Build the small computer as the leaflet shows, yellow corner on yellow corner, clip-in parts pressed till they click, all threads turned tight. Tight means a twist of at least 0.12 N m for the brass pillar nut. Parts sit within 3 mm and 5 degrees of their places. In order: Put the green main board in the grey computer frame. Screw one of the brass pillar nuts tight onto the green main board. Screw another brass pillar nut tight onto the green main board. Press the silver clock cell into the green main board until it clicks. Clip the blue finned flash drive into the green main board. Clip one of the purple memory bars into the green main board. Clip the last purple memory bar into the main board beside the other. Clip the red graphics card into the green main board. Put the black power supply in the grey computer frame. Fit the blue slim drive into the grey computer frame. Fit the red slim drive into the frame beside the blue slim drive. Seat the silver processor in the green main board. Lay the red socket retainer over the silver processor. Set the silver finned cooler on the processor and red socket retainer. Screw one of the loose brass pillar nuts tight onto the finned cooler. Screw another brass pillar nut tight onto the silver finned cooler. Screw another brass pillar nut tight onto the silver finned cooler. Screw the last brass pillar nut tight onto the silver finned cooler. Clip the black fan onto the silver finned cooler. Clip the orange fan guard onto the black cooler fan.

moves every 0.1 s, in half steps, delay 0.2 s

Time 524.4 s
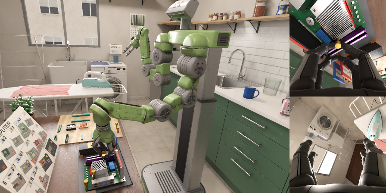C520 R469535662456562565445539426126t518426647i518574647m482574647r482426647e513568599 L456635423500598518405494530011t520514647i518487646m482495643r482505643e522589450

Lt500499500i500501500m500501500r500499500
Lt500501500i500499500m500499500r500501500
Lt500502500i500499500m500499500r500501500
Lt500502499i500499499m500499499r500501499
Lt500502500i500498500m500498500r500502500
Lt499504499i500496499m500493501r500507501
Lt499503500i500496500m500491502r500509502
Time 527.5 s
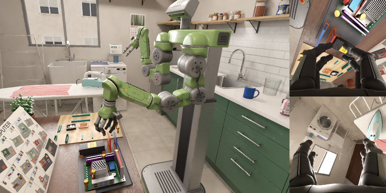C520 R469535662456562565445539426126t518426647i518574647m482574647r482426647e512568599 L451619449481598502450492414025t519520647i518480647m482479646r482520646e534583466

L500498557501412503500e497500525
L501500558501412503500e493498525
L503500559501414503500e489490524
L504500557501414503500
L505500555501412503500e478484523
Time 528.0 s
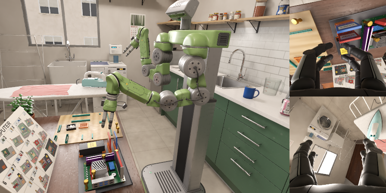C520 R469535662456562565445539426126t518426647i518574647m482574647r482426647e512568599 L451619465484598488526492404025t519520647i518479647m482479646r482520646e533583473

L507498556501412503500e476486524
L508498557501412503500
L508498557502412505500
L511502556502412505500e476474522
L511502556502412505500
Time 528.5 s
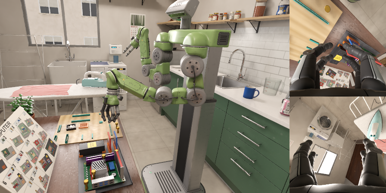C520 R469535662456562565445539426126t518426647i518574647m482574647r482426647e512568599 L452619479495598479586493450025t519520647i518479647m482479646r482520646e528577479

L512502554503412504500
L514504555502412505500e480474519
L516506554502412505500e481488517
L518512555502412505500
L518512555502412505500e489494515
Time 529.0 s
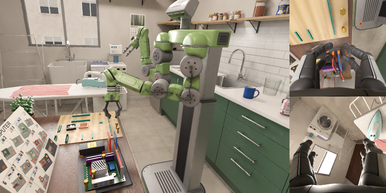C520 R469535662456562565445539426126t518426647i518574647m482574647r482426647e512568599 L455620493507598480598497518025t519520647i518479647m482479646r482520646e524571484

L519522553502412505500
L522530552502414505500
L518536542503430504500
L513546524501458503500
L506540510502482501500
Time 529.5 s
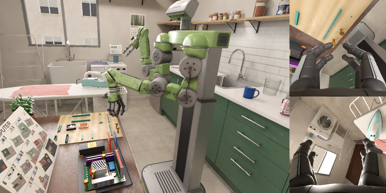C520 R469535662456562565445539426126t518426647i518574647m482574647r482426647e512568599 L460626509515598490552500585025t519520647i518479647m482479646r482520646e523569487

hold
hold
hold
hold
hold
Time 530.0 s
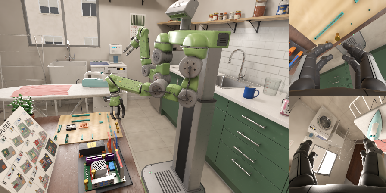C520 R469535662456562565445539426126t518426647i518574647m482574647r482426647e512568599 L461632511516598493540500591025t519520647i518479647m482479646r482520646e523572487

L503510499500486500500
L502522501499474502500
L502534501499474502500
L503538499500482500500
L503536499
L501526498
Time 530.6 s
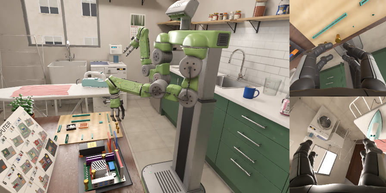C520 R469535662456562565445539426126t518426647i518574647m482574647r482426647e512568599 L461637511517598495526500596025t519520647i518479647m482479646r482520646e523574487

L503514499
hold
L503498499
hold
hold
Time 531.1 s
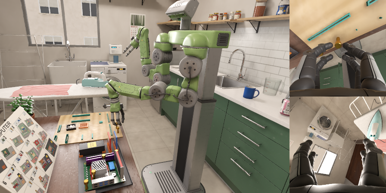C520 R469535662456562565445539426126t518426647i518574647m482574647r482426647e512568599 L461642511517598496524500597025t519520647i518479647m482479646r482520646e523575487

hold
Lt500494500i500506500m500505500r500495500
Li500510500m500510500r500490500
Lt500494500i500505500m500505500r500494500
Lm500505500r500495500
Li500504498m500502499r500499499
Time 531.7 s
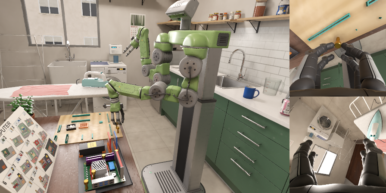C520 R469535662456562565445539426126t518426647i518574647m482574647r482426647e512568599 L461642511517598496524500597016t519516647i518484647m482485647r482515647e523575487

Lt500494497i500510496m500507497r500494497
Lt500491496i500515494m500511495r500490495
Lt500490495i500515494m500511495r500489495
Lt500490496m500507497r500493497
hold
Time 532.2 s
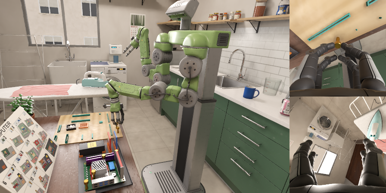C520 R469535662456562565445539426126t518426647i518574647m482574647r482426647e512568599 L461642511517598496524500597013t519514647i518485646m482494643r482507643e523575487

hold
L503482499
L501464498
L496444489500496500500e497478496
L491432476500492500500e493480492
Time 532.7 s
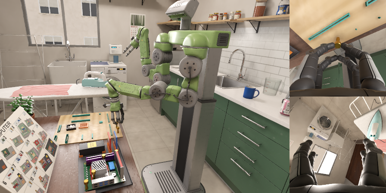C520 R469535662456562565445539426126t518426647i518574647m482574647r482426647e512568599 L461640511517598496524500597013t519514646i518485646m482494643r482506643e523575487

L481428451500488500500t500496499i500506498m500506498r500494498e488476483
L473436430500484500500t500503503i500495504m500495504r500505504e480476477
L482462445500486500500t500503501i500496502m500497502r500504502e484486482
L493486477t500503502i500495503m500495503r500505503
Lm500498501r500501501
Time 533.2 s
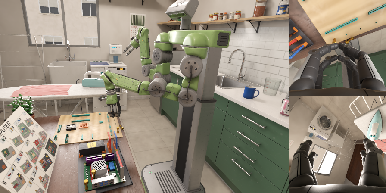C520 R469535662456562565445539426126t518426647i518574647m482574647r482426647e512568599 L456624500517599498514500599001t519509646i518492645m482491646r482509645e520569483

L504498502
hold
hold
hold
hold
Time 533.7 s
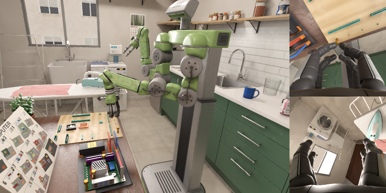C520 R470535662456562565445539426126t518426647i518574647m482574647r482426647e512568599 L456623500517599497513500599005t519511647i518489647m482490647r482510646e520569483

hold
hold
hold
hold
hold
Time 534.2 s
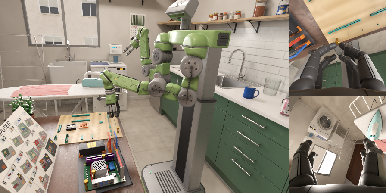C520 R469535662456562565445539426126t518426647i518574647m482574647r482426647e512568599 L456623500517599497513500599005t519511647i518489647m482490647r482510646e520569483

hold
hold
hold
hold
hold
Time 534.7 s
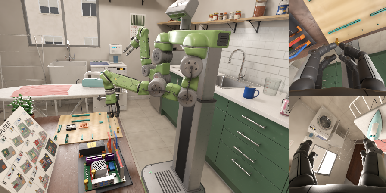C520 R469535662456562565445539426126t518426647i518574647m482574647r482426647e512568599 L456623500517599497513500599005t519511647i518489647m482490647r482510646e520569483

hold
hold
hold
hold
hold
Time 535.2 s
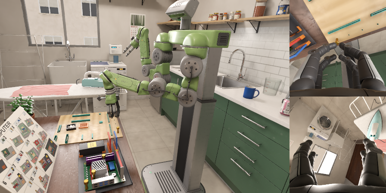C520 R469535662456562565445539426126t518426647i518574647m482574647r482426647e512568599 L456623500517599497513500599005t519511647i518489647m482490647r482510646e520569483

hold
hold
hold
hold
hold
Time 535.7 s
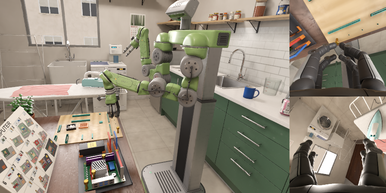C520 R469535662456562565445539426126t518426647i518574647m482574647r482426647e512568599 L456623500517599497513500599005t519511647i518489647m482490647r482510646e520569483

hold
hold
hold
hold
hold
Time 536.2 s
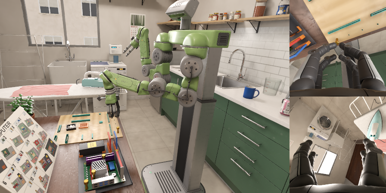C520 R469535662456562565445539426126t518426647i518574647m482574647r482426647e512568599 L456623500517599497513500599005t519511647i518489647m482490647r482510646e520569483

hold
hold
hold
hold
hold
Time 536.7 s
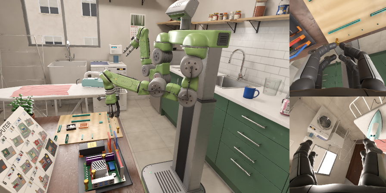C520 R469535662456562565445539426126t518426647i518574647m482574647r482426647e512568599 L456623500517599497513500599005t519511647i518489647m482490647r482510646e520569483

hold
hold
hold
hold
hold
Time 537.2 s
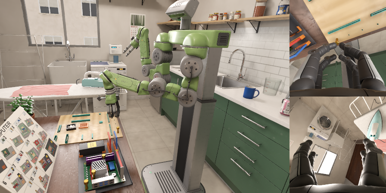C520 R469535662456562565445539426126t518426647i518574647m482574647r482426647e512568599 L456623500517599497513500599005t519511647i518489647m482490647r482510646e520569483

L513488500499530502500t500502500i500497500m500497500r500503500
L525478499499562502500t500508500i500492500m500492500r500509500
L531478499499582502500t500513500i500487500m500486500r500514500
L534486498499586502500t500515500i500485500m500485500r500515500
L534494498496586503500
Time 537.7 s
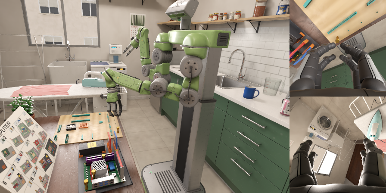C520 R469535662456562565445539426126t518426647i518574647m482574647r482426647e512568599 L459621500514599493540501591014t519515647i518485647m482485647r482515646e523569483

L534498498496586503500r500506500
L534500498496586500500
L534500498496588500500
L534500498496586500500
L535500497496586500500
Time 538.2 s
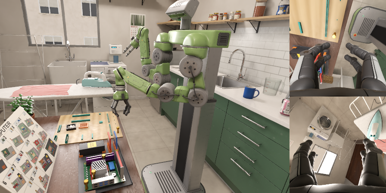C520 R469535662456562565445539426126t518426647i518574647m482574647r482426647e512568599 L467619500502599483593504536040t519528647i518472647m482472647r482528646e534576483

L535500497494586499500
L535500497493586501500
L535502497493586501500
L534504498494586499500
L532506497494586499500e548518478
